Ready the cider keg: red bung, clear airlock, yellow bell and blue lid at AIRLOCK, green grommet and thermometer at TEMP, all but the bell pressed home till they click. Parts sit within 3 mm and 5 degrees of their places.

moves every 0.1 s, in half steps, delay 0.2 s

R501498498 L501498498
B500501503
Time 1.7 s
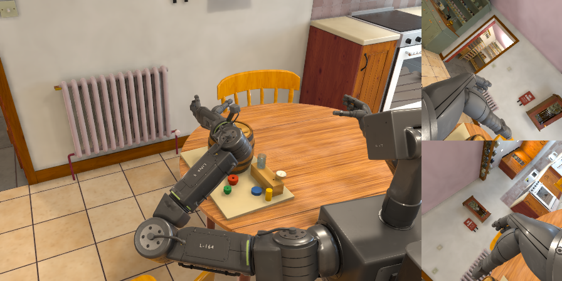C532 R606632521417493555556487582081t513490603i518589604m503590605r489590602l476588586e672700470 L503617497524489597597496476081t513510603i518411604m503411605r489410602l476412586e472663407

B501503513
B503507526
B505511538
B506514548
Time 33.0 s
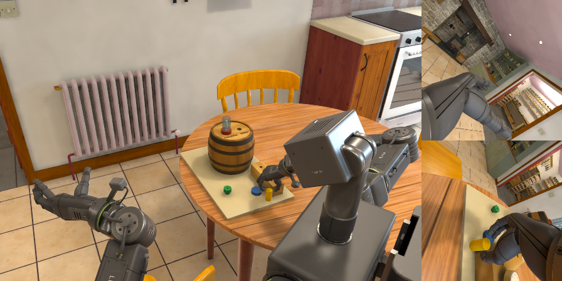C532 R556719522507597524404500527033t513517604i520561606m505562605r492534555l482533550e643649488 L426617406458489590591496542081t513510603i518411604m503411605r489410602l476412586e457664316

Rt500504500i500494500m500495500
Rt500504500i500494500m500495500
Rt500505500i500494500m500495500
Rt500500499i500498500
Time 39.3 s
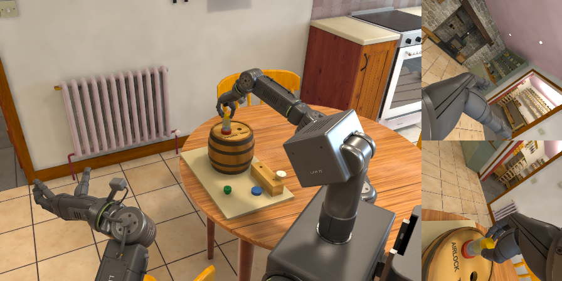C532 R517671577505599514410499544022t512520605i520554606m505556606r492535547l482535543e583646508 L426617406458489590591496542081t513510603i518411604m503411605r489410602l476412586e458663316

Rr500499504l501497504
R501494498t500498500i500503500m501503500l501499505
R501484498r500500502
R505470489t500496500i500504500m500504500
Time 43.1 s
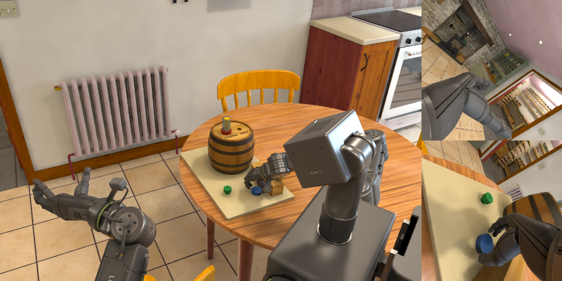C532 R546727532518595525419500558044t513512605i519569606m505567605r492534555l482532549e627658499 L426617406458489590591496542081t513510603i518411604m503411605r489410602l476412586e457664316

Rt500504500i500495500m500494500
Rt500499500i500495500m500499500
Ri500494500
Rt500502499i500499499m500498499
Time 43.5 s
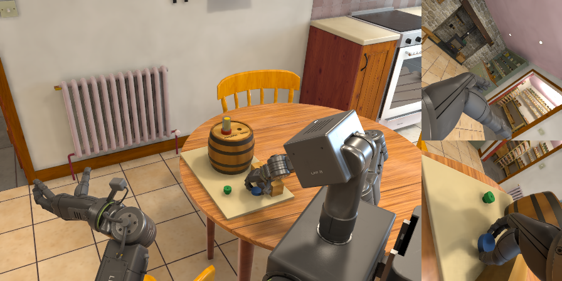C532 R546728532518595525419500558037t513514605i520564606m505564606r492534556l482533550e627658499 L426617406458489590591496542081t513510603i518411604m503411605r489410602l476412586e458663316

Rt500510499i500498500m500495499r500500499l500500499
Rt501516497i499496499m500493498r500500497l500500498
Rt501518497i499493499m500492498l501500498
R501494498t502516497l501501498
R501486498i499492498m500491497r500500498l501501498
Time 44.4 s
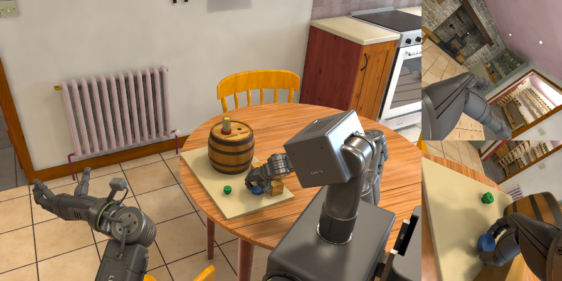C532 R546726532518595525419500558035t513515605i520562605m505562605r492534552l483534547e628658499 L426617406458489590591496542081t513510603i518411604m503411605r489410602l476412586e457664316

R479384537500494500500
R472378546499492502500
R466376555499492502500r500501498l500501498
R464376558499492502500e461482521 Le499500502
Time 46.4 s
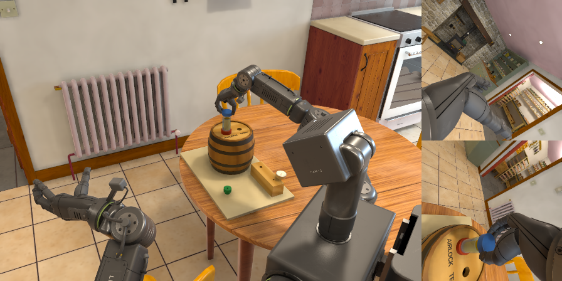C532 R518668577512596524410500543035t513515605i520562605m506562605r491536547l482535543e585644508 L426617406458489590591496542081t513510603i518411604m503411605r489410602l476412586e458663316

hold
R501500498
hold
hold
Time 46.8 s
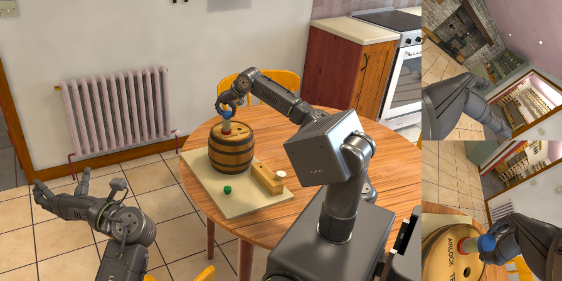C532 R518669577512596525410500543035t513515605i520562605m506562605r491536547l482535543e585645508 L426617406458489590591496542081t513510603i518411604m503411605r489410602l476412586e458663316

R498502499
R498506499497500500500
R498510499
R500512497
R500514497
R501512498
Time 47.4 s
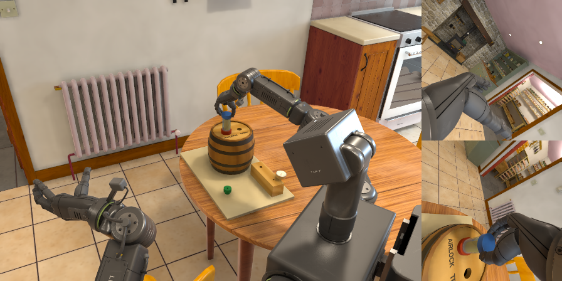C532 R517670578512596524410501544035t513515605i520562605m506562605r491536547l482535543e585646508 L426617406458489590591496542081t513510603i518411604m503411605r489410602l476412586e458663316

hold
hold
R503506500
hold
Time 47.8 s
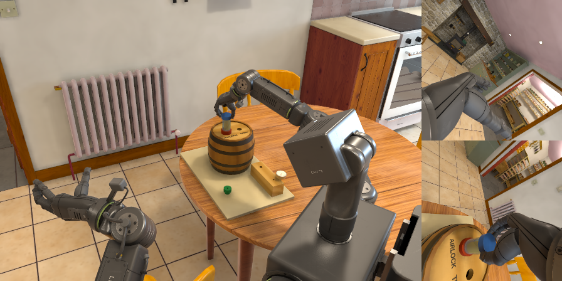C532 R517672578512596524410500543034t512515604i520562605m506562605r491536547l482535543e585646508 L426616406458489590591496542081t513510603i518411604m503411605r489410602l476412586e458663316

hold
hold
R503498500
R503490500
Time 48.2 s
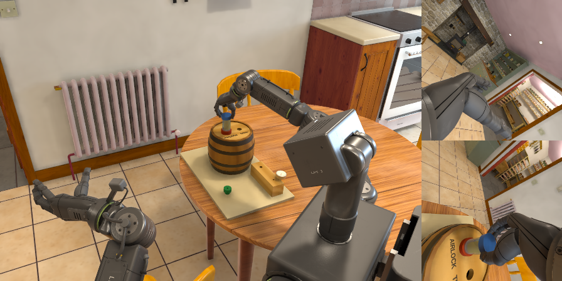C532 R517672577512596524410501544034t512515604i520562605m506563605r491536547l482535543e585646508 L426617406458489590591496542081t513510603i518411604m503411605r489410602l476412586e458663316

R503482500
R503478500500500500500
hold
hold
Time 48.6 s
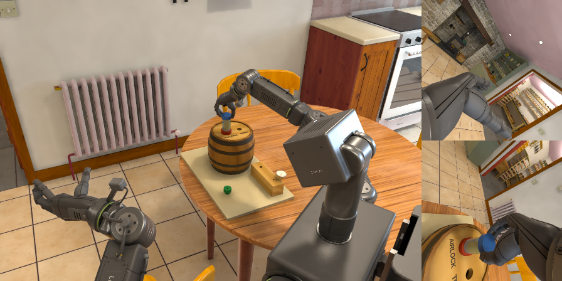C532 R517671578512596524410501544035t512515605i520562605m506562605r491536547l482535543e584646508 L426617406458489590591496542081t513510603i518411604m503411605r489410602l476412586e458663316

hold
hold
hold
hold
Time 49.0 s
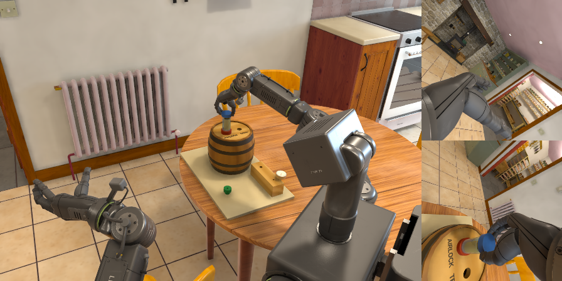C532 R517669578512596524410501543035t513515605i520562605m506562605r491536547l482535543e584645508 L426617406458489590591496542081t513510603i518411604m503411605r489410602l476412586e458663316

hold
R502504497502500501500
R502508497
R502512497503500502500
R502514497
R502514497
R502512497
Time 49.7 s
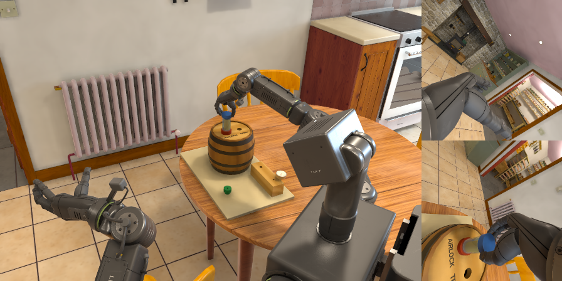C532 R518670578512596524410500544035t513515605i520562605m506562605r491536547l482535543e585646508 L426617406458489590591496542081t513510603i518411604m503411605r489410602l476412586e458663316

R501508498
hold
hold
hold
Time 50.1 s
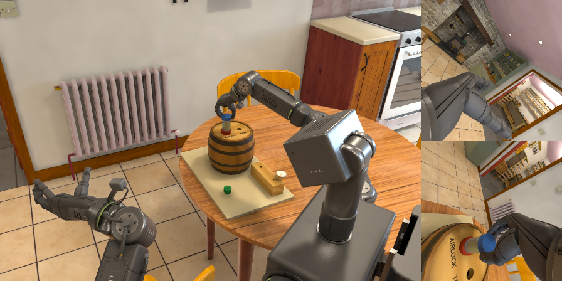C532 R518672578511596525410499544035t513515605i520562605m506562605r491536547l482535543e586647508 L426617406458489590591496542081t513510603i518411604m503411605r489410602l476412586e458663316

R502500497t502512498i500495500m499493499
R502502497t501504500i500498500m500498500
Rt500499500i500501500m500501500
Rt499499500
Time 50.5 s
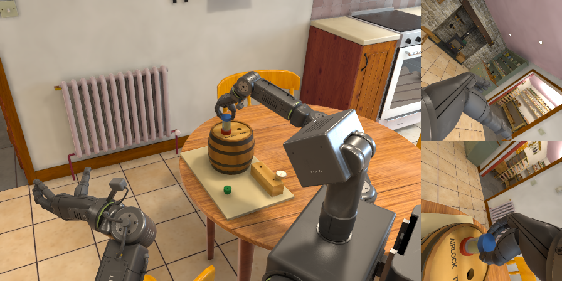C532 R518673578511596525410499544035t513515605i520562605m505563605r491536547l482535543e586647508 L426617406458489590591496542081t513510603i518411604m503411605r489410602l476412586e458663316

R501490498t499498500i500502500m500502500
R502480497t500498500i500502500m500502500
R513472495t500496500i500504500m500504500
R530470492t500497500r500500501l500500501
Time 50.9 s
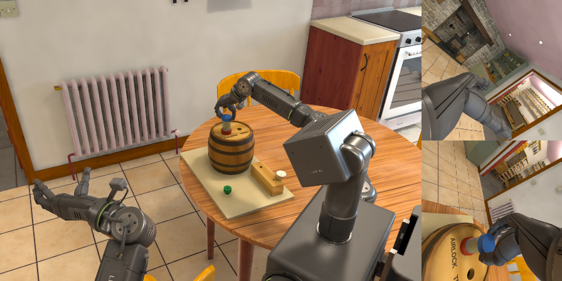C532 R518672578511596525410499544039t513512605i520564605m505564605r491536547l482535543e587647508 L426617406458489590591496542081t513510603i518411604m503411605r489410602l476412586e458663316

R541478490t500499500r500500503l500499503
R544490490r500499503
R533506492i500501500r500499505l500499505
R519514494r500500503l500500503
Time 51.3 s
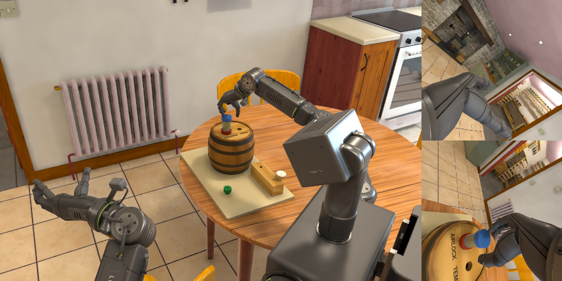C532 R522669577511596525410499544045t513510605i520567605m505568605r491535549l482534544e590646508 L426617406458489590591496542081t513510603i518411604m503411605r489410602l476412586e458663316

R508518496r500500503e510502500
R502520497l500500501
R502524497500500497500r500500502
R501530498
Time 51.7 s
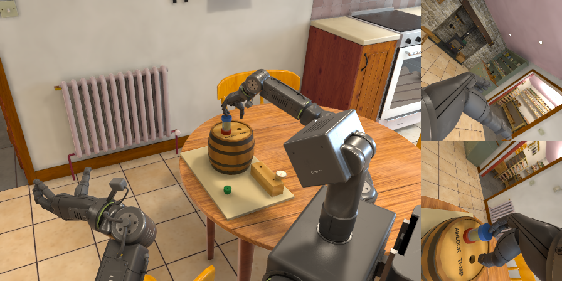C532 R525670576511596525410499543045t513510605i519568605m505568605r491535553l482534548e594647508 L426617406458489590591496542081t513510603i518411604m503411605r489410602l476412586e458663316

R502534501r500500501l501500501
R502538501r500499501
hold
R502536504l500499501
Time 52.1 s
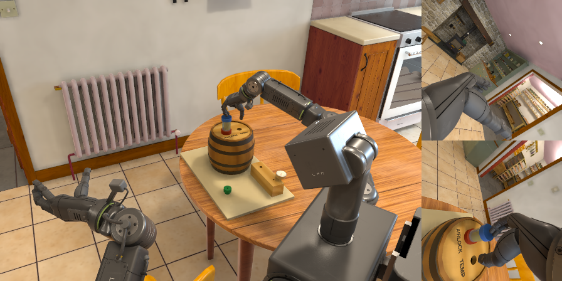C532 R525671575510596527410497544046t513510605i517569604m505568605r491535554l482533549e595647508 L426616405458489590591496542081t513510603i518411604m503411605r489410602l476412586e457664316

Ri504498502
Ri505498502
hold
Ri506497502
R501530506
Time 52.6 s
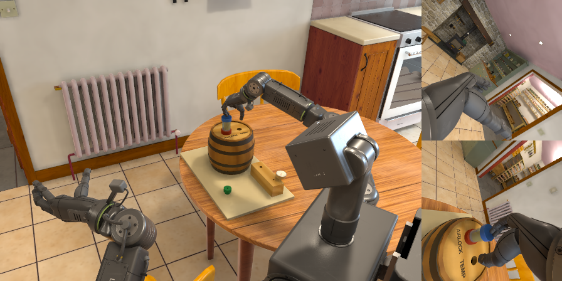C532 R525671575508596527410495544046t513510605i516570605m505568605r492534555l482532550e596648508 L426616405458489590591496542081t513510603i518411604m503411605r489410602l476412586e457664316

R501522506i507497502
R501504506t500496500i508501502m500504500
R500480503i508502501
R497464480i508502501
R492458443496498495500i505503500
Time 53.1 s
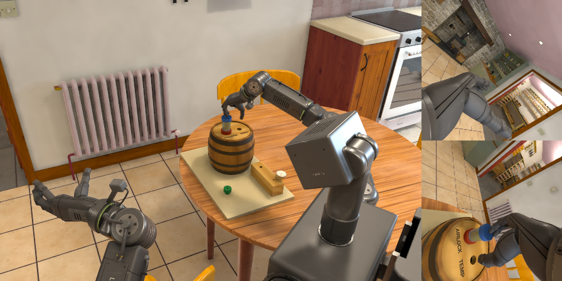C532 R525670576509596526410497544048t513509605i519569606m505570605r492534555l482532550e596648508 L426617406458489590591496542081t513510603i518411604m503411605r489410602l476412586e457664317

R489470404497496498500i498502499
R490498383497496500500i496501499
R487538383494494501500i495501499
R486572395493494503500i497500499e552520493
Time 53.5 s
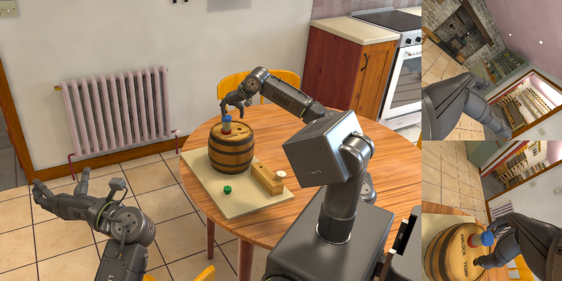C532 R523666567511596525410500543053t513506605i524572606m505572605r492534555l482532550e597646508 L426616406458489590591496542081t513510603i518411604m503411605r489410602l476412586e457664316

R485596406493494503500
R488610413493494503500
R490614417493494503500
R492616418493494503500
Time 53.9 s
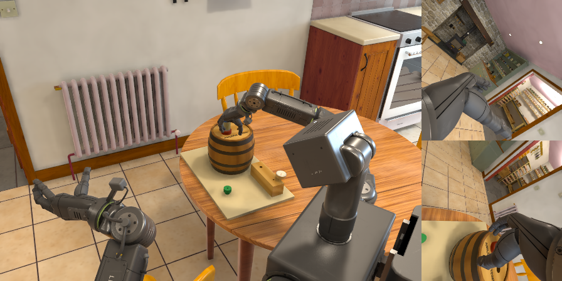C532 R521677550510597523408500540053t513506605i520572605m505572605r492534555l482532550e606649507 L426617406458489590591496542081t513510603i518411604m503411605r489410602l476412586e457664316

R491616423493494503500
R490618427494494501500
R494612439494494501500
R497602456
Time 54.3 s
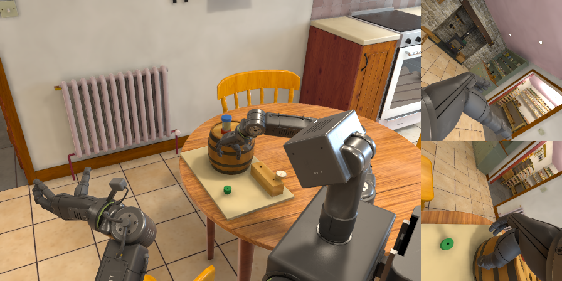C532 R519695538508597521407500537053t513506605i520572605m505572605r492534555l482532550e611654506 L426616406458489590591496542081t513510603i518411604m503411605r489410602l476412586e457664316

R499584474
R500562486
R502538494
R502520497
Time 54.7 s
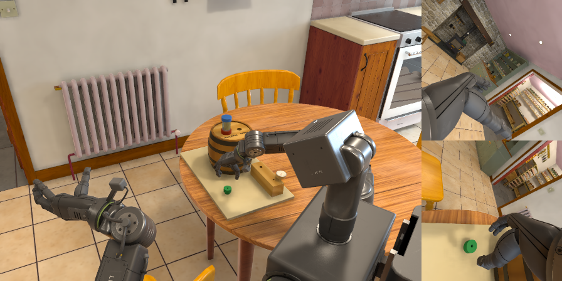C532 R518711531508598519406500535053t513506605i520572605m505572605r492534555l482532550e611658506 L426617406458489590591496542081t513510603i518411604m503411605r489410602l476412586e457664316

R501510498
hold
hold
hold
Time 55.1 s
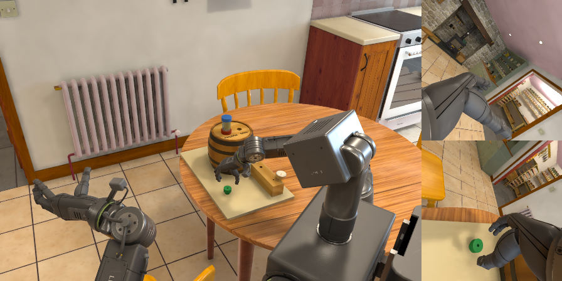C532 R518715531507598519406500535053t513506605i520572605m505572605r492534555l482532550e611660505 L426617406458489590591496542081t513510603i518411604m503411605r489410602l476412586e457664316

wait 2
R500508500t500504500i500495500m500495500
R502520501
R502534501t500504500i500495500m500495500e492506501
R502544501t500504500i500496500m500495500e492508501
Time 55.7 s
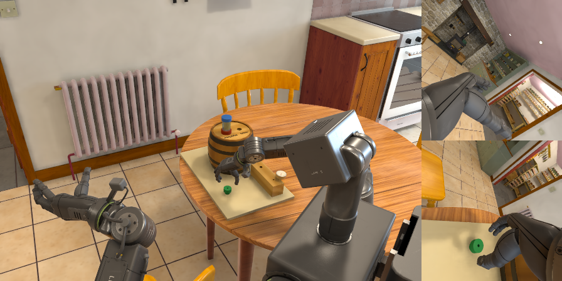C532 R518716531507598519406500535050t513508605i520570605m505570605r492534555l482532550e610660506 L426617406458489590591496542081t513510603i518411604m503411605r489410602l476412586e457664316

R500542500t500504500i500497500e492508501
R501534498t500504500i500495500m500495500e492508501
R501522498t500504500i500495500m500495500
Rt500504500i500495500m500495500
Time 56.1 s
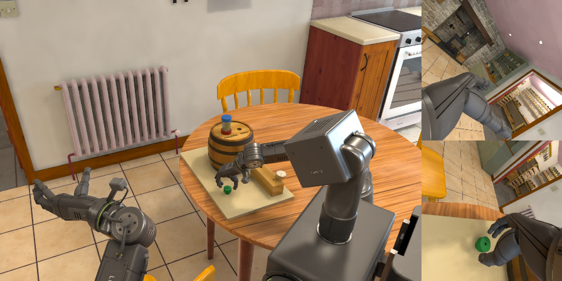C532 R518722531508598519406500535041t513512605i520565605m505565605r492534555l482532550e609661506 L426617406458489590591496542081t513510603i518411604m503411605r489410602l476412586e458663316

Rt500505500i500495500m500495500
Rt500505500i500495500m500495500
Rt500505500i500495500m500495500
Rt500505500i500495500m500495500
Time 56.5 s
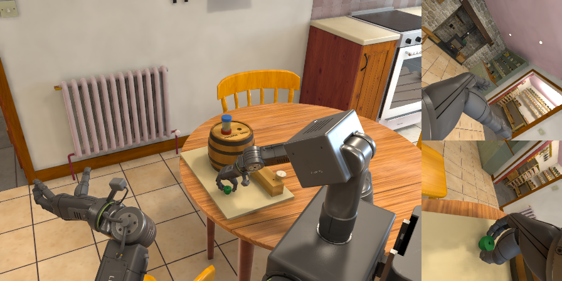C532 R518725531507598519406500535029t513517605i520559605m505558605r492534555l482532550e609662506 L426617406458489590591496542081t513510603i518411604m503411605r489410602l476412586e458663316

Rt500501500i500495500m500499500
Rt500505499i500499500m500498499
R501494498t500512497i499497499m500496498r500500498l501501498
R501486498t501518495i499495498m500493497
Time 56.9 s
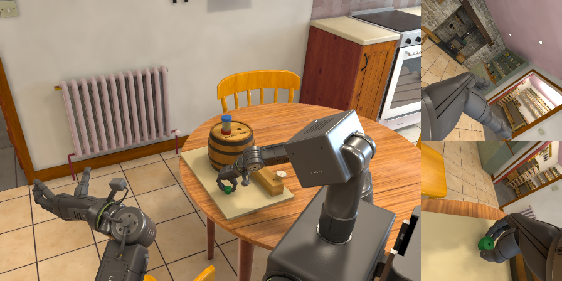C532 R518725531507598519406500535024t513518605i520554606m505556606r492534555l482532550e609662506 L426617406458489590591496542081t513510603i518411604m503411605r489410602l476412586e458663316

R502466501i499493498m500492497r500500497
R502442504499502502500i499492498m500491497l501500498
R504416515499508502500r500500498
R508394530500516500500r500500498l500500498
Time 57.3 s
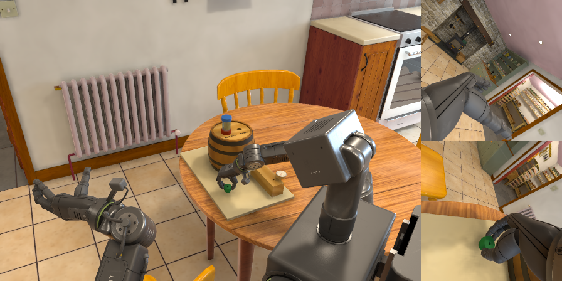C532 R518722531507598519406500535021t513521604i520555605m506556605r492534553l482533548e609661506 L426617406458489590591496542081t513510603i518411604m503411605r489410602l476412586e458663316

R514382546500522500500r500500498l500500498
R517376559500528500500
R517376566500530500500t502515496r500500498l500500498
R519376570500532500500e481466506 Le499502502
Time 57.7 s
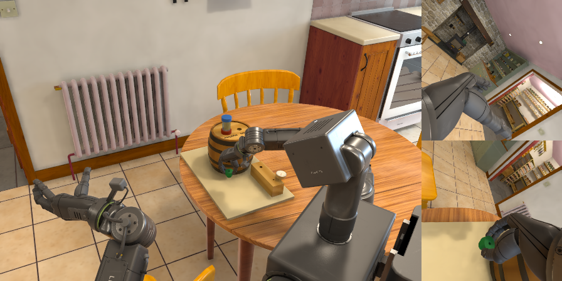C532 R519706537509598518410500543021t513521604i520554605m506555605r492534551l482533546e611658506 L426617406458489590591496542081t513510603i518411604m503411605r489410602l476412586e458663316

R518376572500532500500
R520374573500532500500r500501498l500501499
R520374573500532500500
R520376573500532500500e452454505
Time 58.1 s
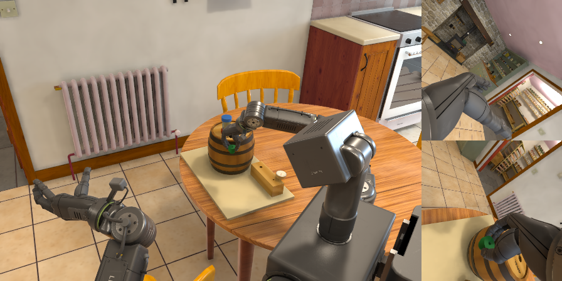C532 R522686548511598515419500558021t513521604i520554605m506555605r492534549l482533544e609653506 L426617406458489590591496542081t513510603i518411604m503411605r489410602l476412586e457664316

R521388581500534500500e450444501
R524406598500534500500e440432499
R530436614502536501500e436442497
R531472625502538501500e421460498
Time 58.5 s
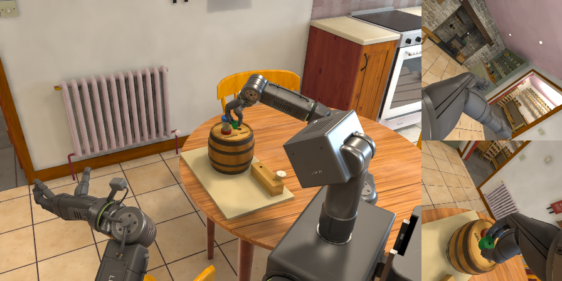C532 R525667561514598512431501572021t513521604i520554605m506555605r492534548l482534544e602646507 L426617406458489590591496542081t513510603i518411604m503411605r489410602l476412586e457664316

R530518614503536500500
R524566588503534500500
R516594553503528500500
R510600527503518500500
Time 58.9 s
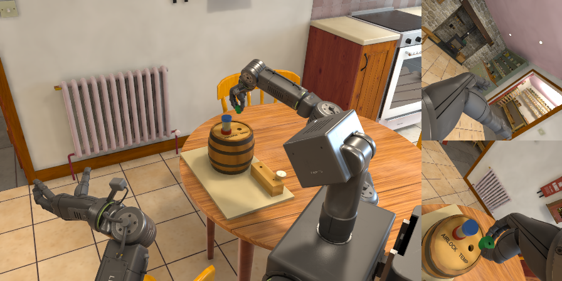C532 R530664579515599508446501584021t513521604i520554605m506555605r492534548l482534544e590638507 L426617406458489590591496542081t513510603i518411604m503411605r489410602l476412586e458663316

R506586509503510500500
R503564502
R501540498
R501522498
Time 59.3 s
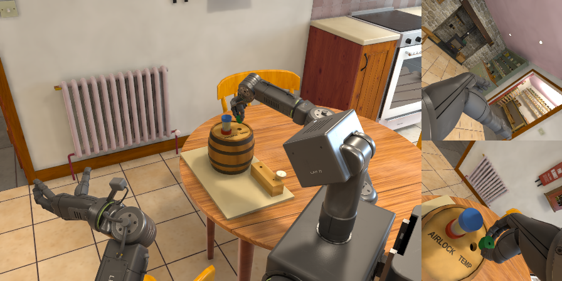C532 R531678585516598507455501589021t513521604i520554605m506555605r492534548l482534544e588644508 L426617406458489590591497542081t513510603i518411604m503411605r489410602l476412586e458663316

hold
hold
hold
hold
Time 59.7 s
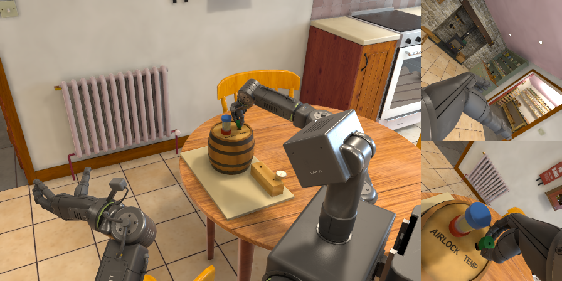C532 R531683585516598508456500590021t514521604i520554605m506555606r492534548l482534544e588646508 L426617406458489590591496542081t513510603i518411604m503411605r489410602l476412586e458663316

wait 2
R501504498501500498500
R501508498
R501512498504500498500
R501514498
R501514498
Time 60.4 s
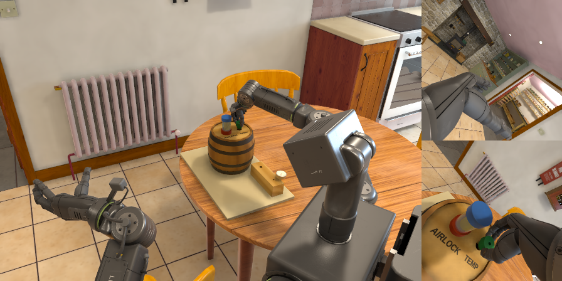C532 R531683585517598508456500590021t514521604i520555605m506555606r492534548l482534544e588646508 L426617406458489590591496542081t513510603i518411604m503411605r489410602l476412586e458663316

R500514497500500500500
hold
hold
hold
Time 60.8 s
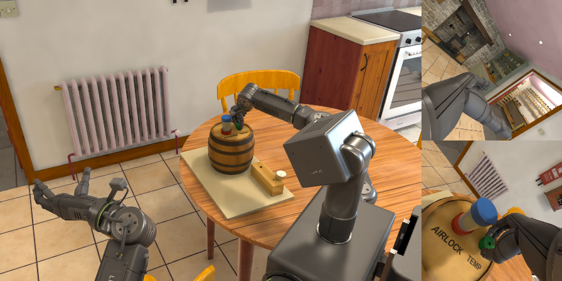C532 R531686585517598509456500590021t514521604i520555605m506555606r492534548l482534544e589647508 L426617406458489590591496542081t513510603i518411604m503411605r489410602l476412586e458663316

hold
R502502497t500512497i499494498m499493497r500501500l500501499
R502506497t500504499i500498499m500498499l500501500
R501506498t500499500i500501500m500501500r500499500l500500501
R501502498t500499500i500502500r500499500l500499501
R501492498t500499500i500502500m500502500l500499500
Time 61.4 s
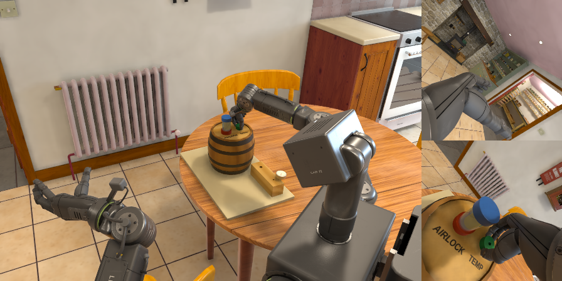C532 R531687585517598509456500590022t513520604i520555605m505555606r492535548l482535543e589648508 L426617406458489590591496542081t513510603i518411604m503411605r489410602l476412586e458663316

R503482495501500498500t500498500i500503500m500502500
R509472487503500495500t500495500i500507500m500507500r500500501l500500501
R518470478504500491500e521482498
R522480472504500491500t499498500m500504500r500500504l501499504
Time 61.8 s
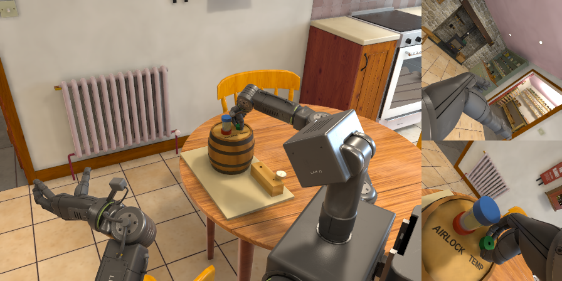C532 R531687585518598509456500590027t513518605i521557605m506558606r492534548l481534544e589648508 L426617406458489590591496542081t513510603i518411604m503411605r489410602l476412586e458663316

R525494471503500492500i499501500l501499504
R518508478t499501500l500500503
R511514488t500501500r500500502l500500502
R505518493
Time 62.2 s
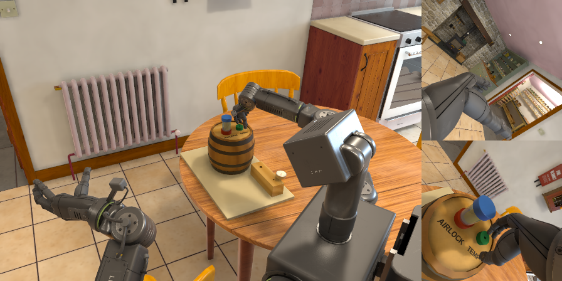C532 R534683582522597511456500590036t513514605i520563605m506563606r492534550l482534546e594646508 L426617406458489590591496542081t513510603i518411604m503411605r489410602l476412586e458663316

R502518497r500500502
R502522497i501500500l500500501
R503528500r500500502
R502532501
